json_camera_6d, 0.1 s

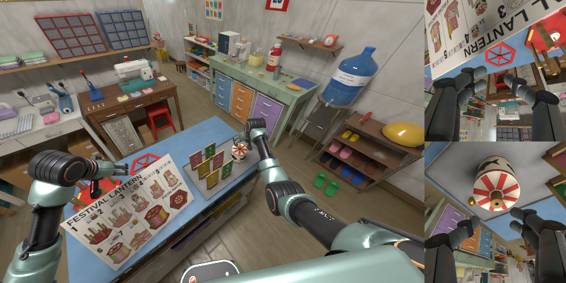R 177 4 878, -7 32 95, -99 12 -11, 45, tips 0 -32 145, 12 30 146, -12 30 146. L -364 116 560, -7 24 97, -99 11 -10, 26, tips 0 22 145, 12 -21 147, -12 -20 146. Base. Camera 804, 0 -69 -73
{"right": {"position": [0.177, 0.004, 0.878], "rotation": [0.147, 0.941, -0.304, -0.987, 0.118, -0.111], "gripper": 0.045, "thumb": [0.000, -0.032, 0.145], "index": [0.012, 0.030, 0.146], "middle": [-0.012, 0.030, 0.146]}, "left": {"position": [-0.364, 0.116, 0.560], "rotation": [0.128, 0.965, -0.228, -0.989, 0.107, -0.102], "gripper": 0.026, "thumb": [0.000, 0.022, 0.145], "index": [0.012, -0.021, 0.147], "middle": [-0.012, -0.020, 0.146]}, "base": [0.000, 0.000, 0.000]}

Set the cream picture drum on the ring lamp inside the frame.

{"right": {"position": [0.176, 0.007, 0.881], "rotation": [0.147, 0.941, -0.305, -0.987, 0.118, -0.111], "gripper": 0.041, "thumb": [0.000, -0.028, 0.145], "index": [0.012, 0.027, 0.146], "middle": [-0.012, 0.027, 0.146]}, "left": {"position": [-0.364, 0.116, 0.561], "rotation": [0.129, 0.965, -0.229, -0.989, 0.108, -0.102], "gripper": 0.026, "thumb": [0.000, 0.022, 0.145], "index": [0.012, -0.022, 0.146], "middle": [-0.012, -0.021, 0.146]}, "base": [0.000, 0.000, 0.000]}
